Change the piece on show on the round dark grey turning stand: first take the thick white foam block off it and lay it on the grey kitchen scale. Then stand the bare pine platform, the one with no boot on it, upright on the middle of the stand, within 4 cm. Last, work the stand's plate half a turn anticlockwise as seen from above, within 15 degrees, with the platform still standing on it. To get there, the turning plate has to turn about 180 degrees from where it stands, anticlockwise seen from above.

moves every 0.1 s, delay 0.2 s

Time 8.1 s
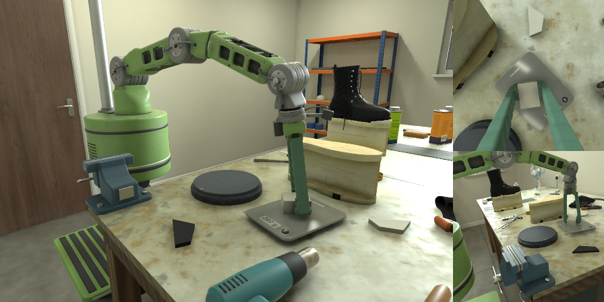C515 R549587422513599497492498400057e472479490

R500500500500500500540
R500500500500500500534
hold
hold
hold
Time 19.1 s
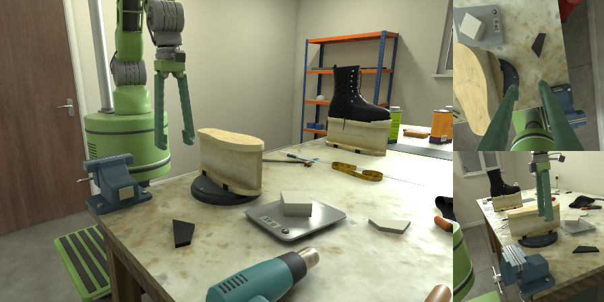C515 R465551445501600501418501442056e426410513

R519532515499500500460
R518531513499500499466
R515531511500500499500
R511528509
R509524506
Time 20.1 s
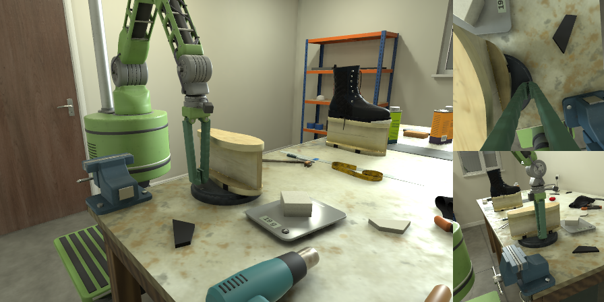C515 R479582455500600500418500442000e443424503

R500505499
R500503500
hold
hold
R500502501
R500503501
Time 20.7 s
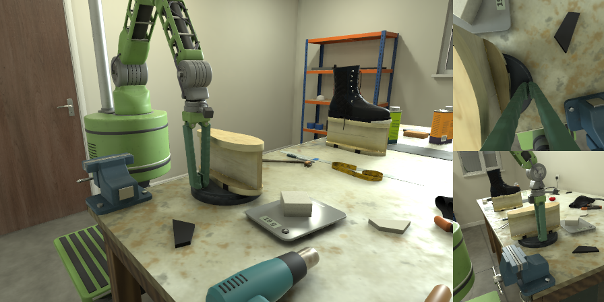C515 R479584454500600500418500442000e443425502

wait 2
R501504499500498500500
R502503497500495500500
R504503494500491501500
R507503491500486501500
R510503489500482500500
R512503488500480500500
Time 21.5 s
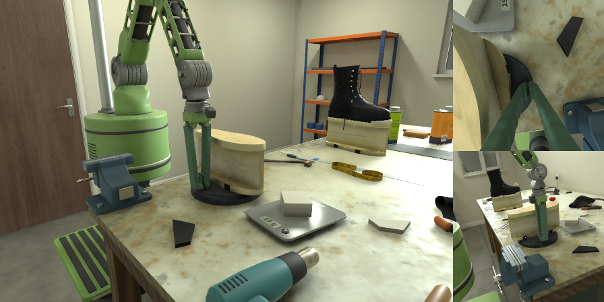C515 R480584452500600500425500434000e444427501

R513504489500480500500
R513503490499481500500
R513503492499481500500
R515503492499480500500
R516503493500480500500
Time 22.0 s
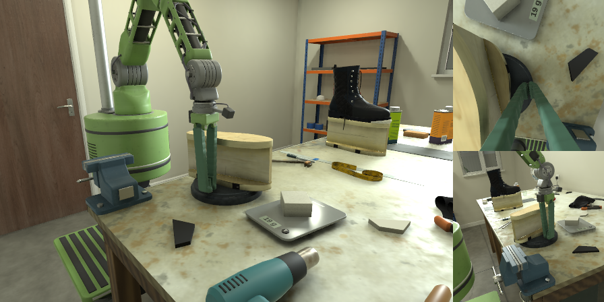C515 R486584447500600501450501413000e447430499

R515504494500481500500
R515503496499481500500
R517503497499480500500
R517502498499480500500
R516503499500481500500
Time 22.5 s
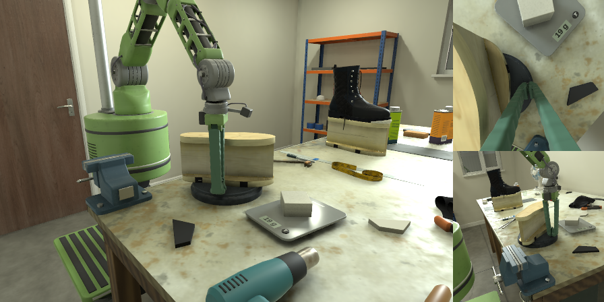C515 R496584443500600500489500401000e452436497

R516503500500481500500
R517502501499480499500
R517503503499480499500
R516503504499481500500
R516503505500481500500
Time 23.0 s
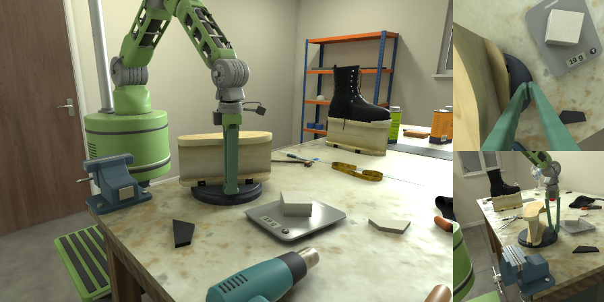C515 R505584443500600500526500403000e456439498

R516504507500480500500
R515504507500480500500
R514503508500481499500
R514503510500481499500
R513503511499480500500
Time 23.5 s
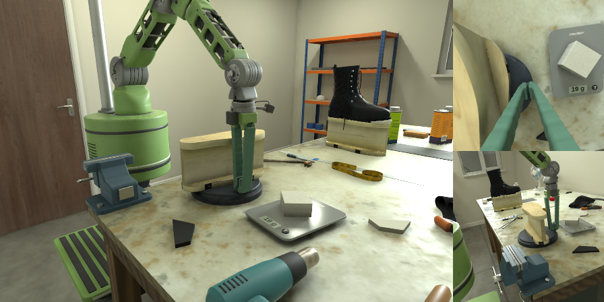C515 R513584446499600501559501419000e461441500

R512503512499480500500
R511503513500481499500
R510503513500481499500
R510504515500480500500
R509504516500480500500
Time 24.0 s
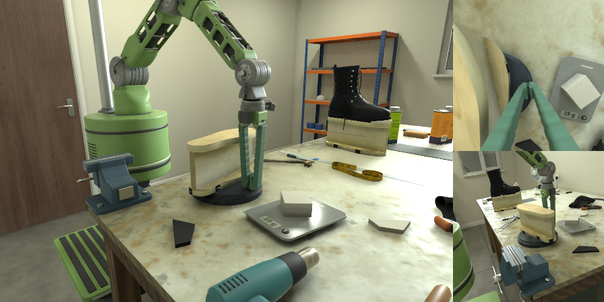C515 R519584452500600500582500443000e464441503

R507504515500481500500
R505504515501481500500
R505504517501480500500
R503504518500480500500
R502504518500480500500
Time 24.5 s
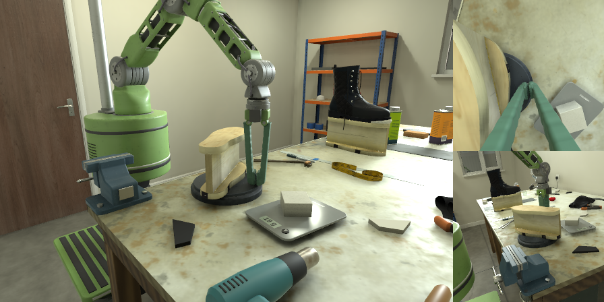C515 R524584461500600500598500480000e467440508

R500504517501481500500
R499503517501481500500
R498503518501480500500
R496504518500480500500
R495504516500481500500
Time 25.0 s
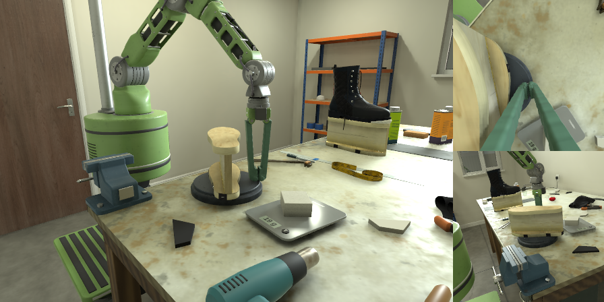C515 R525584470500600500599500517000e467436513

R494504516501481501500
R492504516501481501500
R492504514501483500500
R493504511501487500500
R495504506501492501500
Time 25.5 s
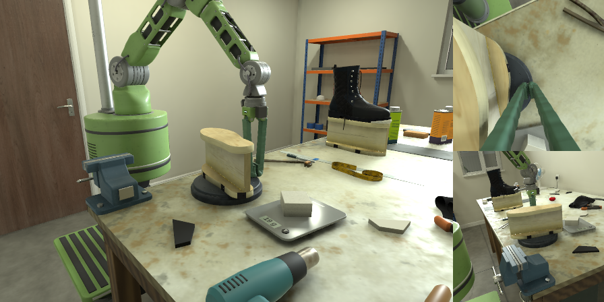C515 R523584479500600499586500550000e466432517

R497504503501496501500
hold
R498504501500499500500
hold
hold
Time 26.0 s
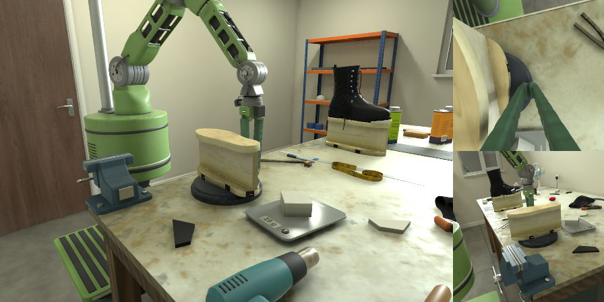C515 R522584481500600500581500559000e466431518

R500499500
R500492500
R500482501500500500540
R505470505500500500540
R513461509500500500540
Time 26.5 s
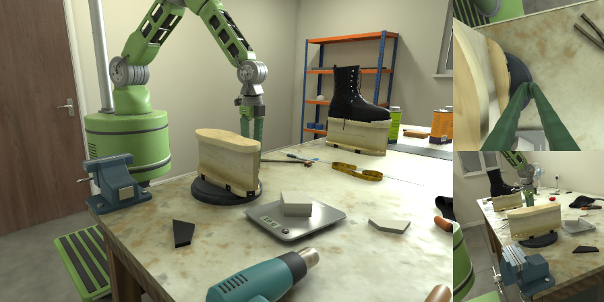C515 R522582481500600500580500560000e465430518

R518457511501500501540
R518455511501500501540
R516454510500500500540
R513453509500500500540
R510454506501500500540
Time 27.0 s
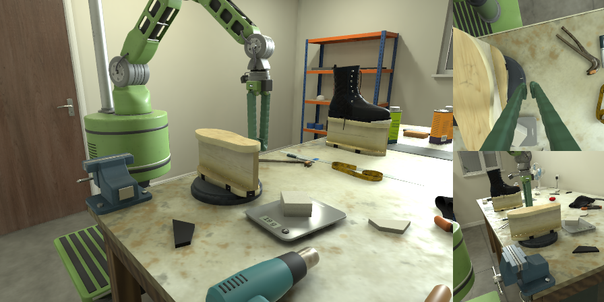C515 R529559486500600500580500560018e460421527

R507457503501500500540
R504465502501500501540
R502474502500500501540
R502485501500500500540
R501492500501500500540
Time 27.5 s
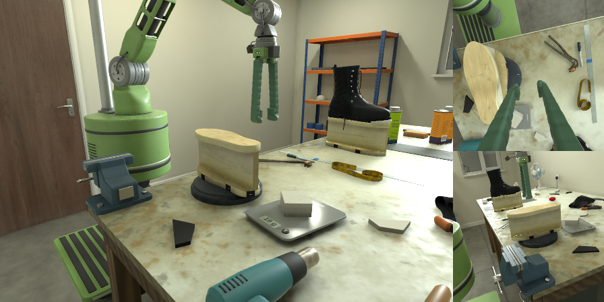C515 R533536488500600500580500560062e455415532

R500496500501500500540
R500500500500500500540
R500501500500500500540
R500500500500500500537
hold
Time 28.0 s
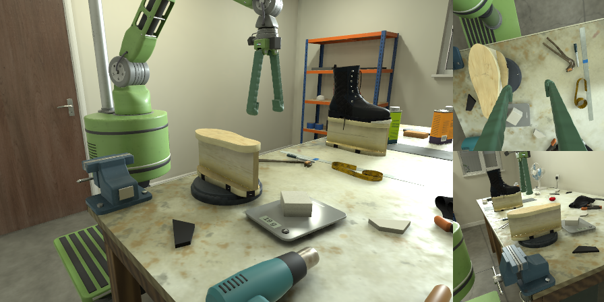C515 R534533489500600500580500560107e455415532

hold
hold
hold
hold
hold
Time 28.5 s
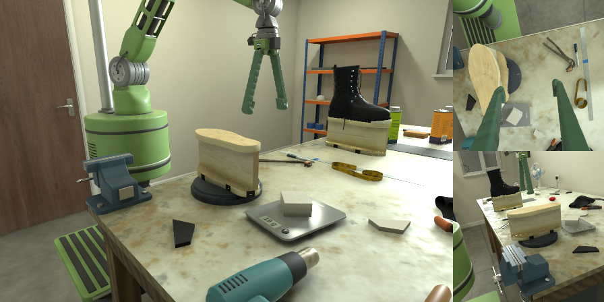C515 R534533489500600500580500560140e455415532

hold
hold
hold
hold
hold
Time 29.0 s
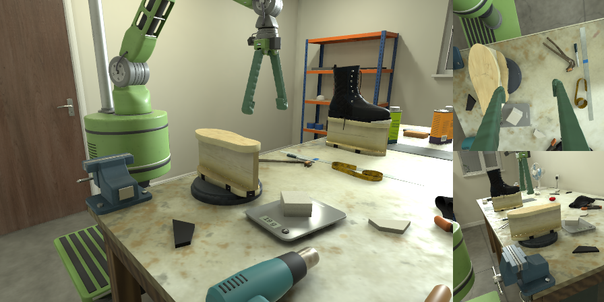C515 R534533489500600500580500560140e455415532

hold
hold
hold
hold
hold
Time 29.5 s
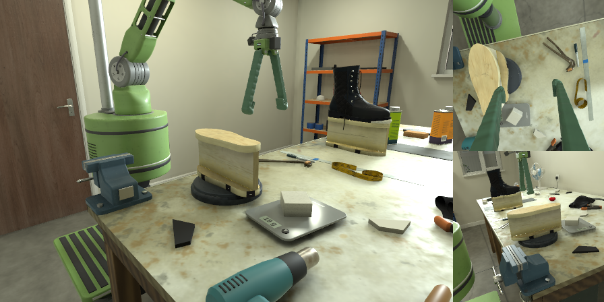C515 R534533489500600500580500560140e455415532

done
